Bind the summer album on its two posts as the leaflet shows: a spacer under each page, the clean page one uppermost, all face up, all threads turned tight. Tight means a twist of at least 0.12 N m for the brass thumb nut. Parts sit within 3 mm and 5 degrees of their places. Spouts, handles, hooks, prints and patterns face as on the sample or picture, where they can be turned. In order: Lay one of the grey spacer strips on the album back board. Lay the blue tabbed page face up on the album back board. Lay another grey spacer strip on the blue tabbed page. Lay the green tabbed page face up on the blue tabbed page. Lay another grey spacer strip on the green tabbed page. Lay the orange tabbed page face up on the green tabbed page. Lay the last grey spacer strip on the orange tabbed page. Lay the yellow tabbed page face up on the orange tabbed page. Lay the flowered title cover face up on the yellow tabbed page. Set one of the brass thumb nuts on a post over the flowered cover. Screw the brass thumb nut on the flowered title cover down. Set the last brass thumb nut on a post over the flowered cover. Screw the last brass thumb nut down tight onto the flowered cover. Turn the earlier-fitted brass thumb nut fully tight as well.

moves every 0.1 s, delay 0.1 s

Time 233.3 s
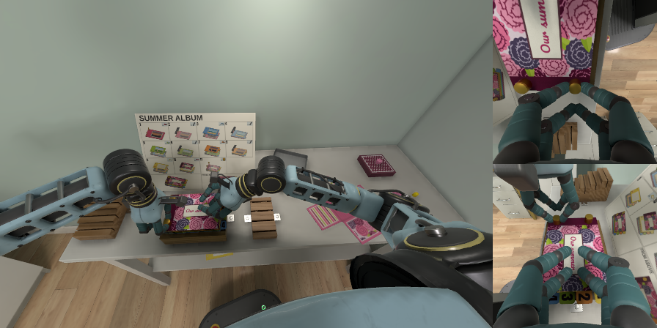C548 R474615312423564500499500600008t518488631i519512631m481511631r481488631e589596294 L442618301490600500504501400011t519514630i519487630m481497630r481506630e388565253 E480549

L500500503500526500500i505542465
L500500504499528500500i505542465
L500500502499519500500i505542465
Li505543465
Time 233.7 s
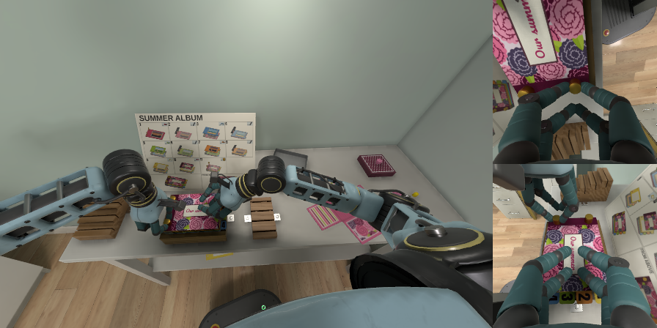C548 R474615312423564500499500600008t518488631i519512631m481511631r481488631e589596294 L442618303491600502480500402011t519514630i519487630m481497630r481506630e388564253 E480549

Li505542465
Li505542466
Lt500475487i503540469m500536469r500464471
Lt500488496i503520490m500519489r500482490
Lt500501500i500499500m500499500r500501500
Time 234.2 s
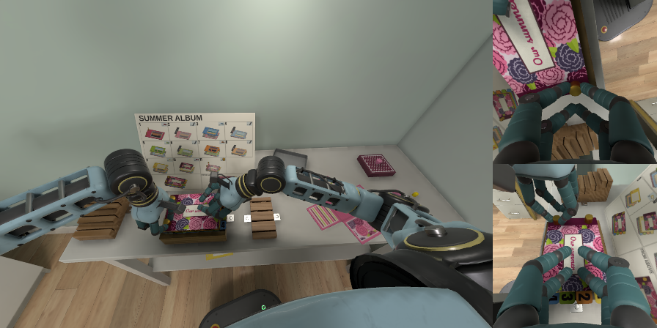C548 R474615312423563500499500600008t518488631i519512631m481511631r481488631e588596294 L443618302491600502476500403010t518514630i519487630m481497630r481506630e388564253 E480549

Lt500503500i500497500m500497500r500503500
Lt500504500i500496500m500496500r500504500
Lt500508500i500493500m500485500r500512500
Lt500508500i500491500
